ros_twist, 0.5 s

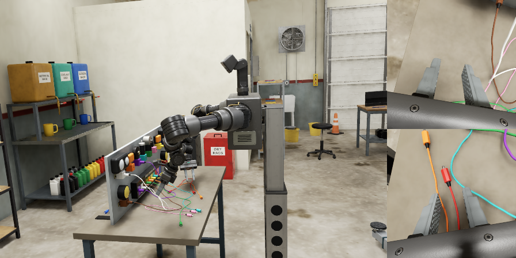R 405 -180 881, -19 54 -82, 95 30 -3, 33. L 478 318 984, 50 0 -87, 0 -100 0, 33. Base. Camera 23 1906 1584, 16 -97 -17, -99 -15 -5

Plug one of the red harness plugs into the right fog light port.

right_twist: {linear: {x: -0.012, y: 0.015, z: -0.022}, angular: {x: 0.06, y: -0.01, z: 0.10}}
right_gripper: {position: 0.033}
left_twist: {linear: {x: 0.000, y: 0.000, z: 0.000}, angular: {x: 0.00, y: 0.00, z: 0.00}}
left_gripper: {position: 0.033}
cmd_vel: {linear: {x: 0.000, y: 0.000}, angular: {z: 0.000}}
